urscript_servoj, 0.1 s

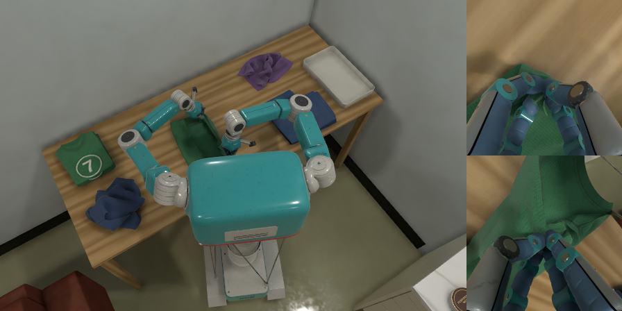R joints 83 18 -62 114 91 -94 -4, 260 36 931, -14 11 -98, -41 90 16, 0, tips 0 -7 124, 7 0 128, 0 7 128, -8 0 126. L joints 62 44 -57 87 -104 66 -15, 557 145 826, 22 -37 -90, 38 -82 43, 1, tips 0 5 123, 9 0 123, 0 -10 121, -8 0 123. Torso joints 389. Base. Camera -500 107 2351, 47 -5 -88, -11 -99 0
servoj([1.4539, 0.3072, -1.0860, 1.9922, 1.5918, -1.6399, -0.0611]) # right
rq_move(255) # right
set_thumb([0.000, -0.007, 0.124]) # right
set_index([0.007, 0.000, 0.128]) # right
set_middle([0.000, 0.007, 0.128]) # right
set_ring([-0.008, 0.000, 0.126]) # right
servoj([1.0773, 0.7714, -0.9961, 1.5233, -1.8120, 1.1524, -0.2553]) # left
rq_move(252) # left
set_thumb([0.000, 0.005, 0.123]) # left
set_index([0.009, 0.000, 0.123]) # left
set_middle([0.000, -0.010, 0.121]) # left
set_ring([-0.008, 0.000, 0.123]) # left
set_torso([0.389])
set_base([0.000, 0.000, 0.0000])

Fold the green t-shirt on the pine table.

servoj([1.4588, 0.2697, -1.0938, 1.9646, 1.5815, -1.6257, -0.0544]) # right
set_thumb([0.000, 0.027, 0.092]) # right
set_index([-0.046, 0.000, 0.069]) # right
set_middle([0.000, -0.047, 0.069]) # right
set_ring([0.036, 0.000, 0.072]) # right
servoj([1.0215, 0.8048, -0.9681, 1.5579, -1.8024, 1.0855, -0.2835]) # left
rq_move(255) # left
set_thumb([0.000, -0.028, 0.093]) # left
set_index([-0.032, 0.000, 0.077]) # left
set_middle([0.000, 0.028, 0.082]) # left
set_ring([0.034, 0.000, 0.076]) # left
set_base([0.000, 0.000, 0.0001])
